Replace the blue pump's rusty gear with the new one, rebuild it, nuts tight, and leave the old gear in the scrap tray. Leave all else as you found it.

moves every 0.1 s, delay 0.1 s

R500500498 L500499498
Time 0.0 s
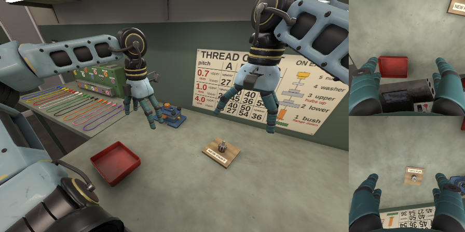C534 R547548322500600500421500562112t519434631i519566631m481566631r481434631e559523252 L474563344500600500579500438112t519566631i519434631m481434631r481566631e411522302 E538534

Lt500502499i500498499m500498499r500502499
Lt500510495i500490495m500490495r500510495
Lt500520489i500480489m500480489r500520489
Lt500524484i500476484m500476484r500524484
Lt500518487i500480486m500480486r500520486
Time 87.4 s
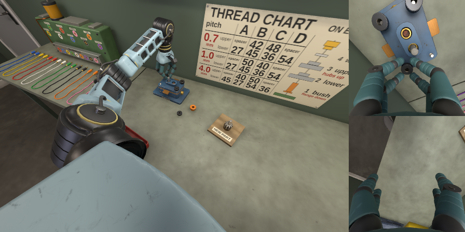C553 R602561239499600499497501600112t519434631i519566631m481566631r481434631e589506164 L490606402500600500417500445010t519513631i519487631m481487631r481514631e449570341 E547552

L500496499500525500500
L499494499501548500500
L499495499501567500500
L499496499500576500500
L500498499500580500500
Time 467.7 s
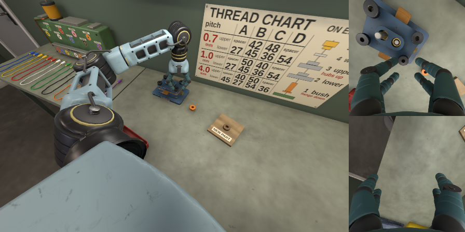C553 R602561239499600499497501600112t519434631i519566631m481566631r481434631e589506164 L506602374500600500598500520033t518524631i519475631m481475631r481525631e439561340 E547552

L502505497500432500500
L501508497500439500500
L500513498500457500500
L500515498t500495500i500505500m500505500r500495500
L499512499
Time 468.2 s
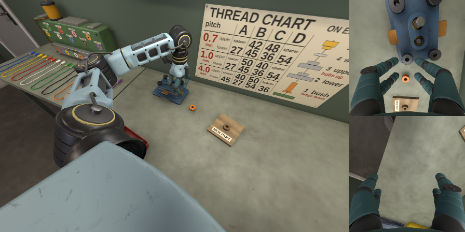C553 R602561239499600499497501600112t519434631i519566631m481566631r481434631e589506164 L507606373500600500559500581031t518523631i519476631m481476631r481524631e439562340 E547552

Lt500495500i500505500m500505500r500495500
Lt500501500i500505500m500505500r500495500
Lt500501500i500505500m500505500r500495500
Li500505500m500505500r500495500
Li500501500m500505500r500495500
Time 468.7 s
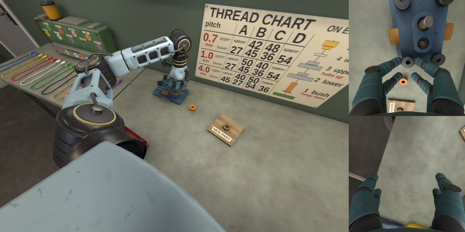C553 R602561239499600499497501600112t519434631i519566631m481566631r481434631e589506164 L506608373500600500557500582024t518522631i519483631m481483631r481517631e438563339 E547552

Lm500505500r500495500
Li500499500m500505500r500495500
Lm500505500r500495500
Lm500505500r500495500
Lm500505500r500495500
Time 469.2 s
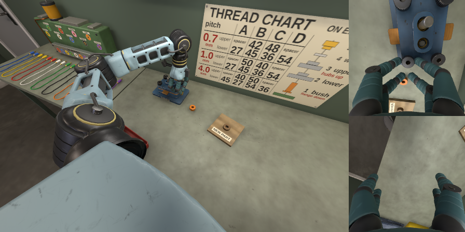C553 R602561239499600499497501600112t519434631i519566631m481566631r481434631e589506164 L506608373500600500557500582024t518523631i519482632m481491631r481509631e439563339 E547552

Lt500499500i500502500m500503500
Lt500489497i500516494m500513493r500487493
Lt500480492i500530485m500526483r500474483
Lt500477490i500533481m500530479r500470479
Lt500477490i500534480m500530479r500470479
Lt500477490
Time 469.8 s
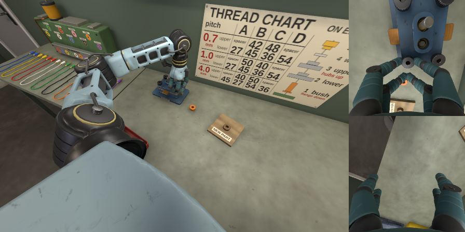C553 R602561239499600499497501600112t519434631i519566631m481566631r481434631e589506164 L506608373500600500557500582018t519519630i519485631m481495630r481505630e439563339 E547552

Li500535479m500530478r500470478
Lt500476489i500535478m500531477r500469477
Li500536478
Li500536477m500532476r500468476
Lt500475488i500537476m500532475r500467475
L500499498501501500500
L500499498501507500500
L499499497501513500500
L498498496500519500500
L498498496500521500500
L498499496500522500500
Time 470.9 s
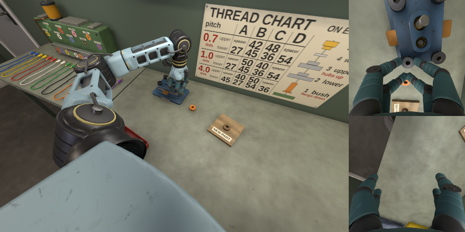C553 R602561239499600499497501600112t519434631i519566631m481566631r481434631e589506164 L506608373500600500568500574018t519519630i519485631m481495630r481505630e438562339 E547552

L498499495500522500500
L497498495500522500500
L497498495500523500500
L497498495500523500500
L497499495500523500500
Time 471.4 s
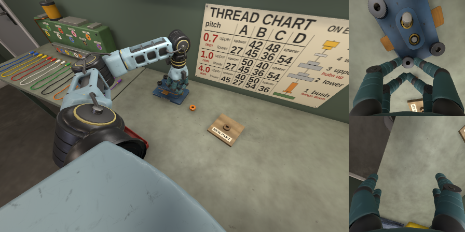C553 R602561239499600499497501600112t519434631i519566631m481566631r481434631e589506164 L505608372500600500585500553018t519519630i519485631m481495630r481505630e437562338 E547552

L497499495500522500500
L496498496500522500500
L496498496500522500500
L496498496500522500500
L496499496500522500500
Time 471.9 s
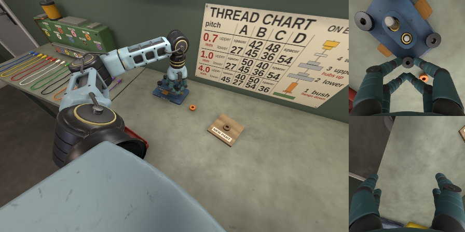C553 R602561239499600499497501600112t519434631i519566631m481566631r481434631e589506163 L504608372500600500598500522018t519519630i519485631m481495630r481505630e435561338 E547552

L496499496500522500500
L496498496500523500500
L495498496500523500500
L495498496500523500500
L495498496500522500500
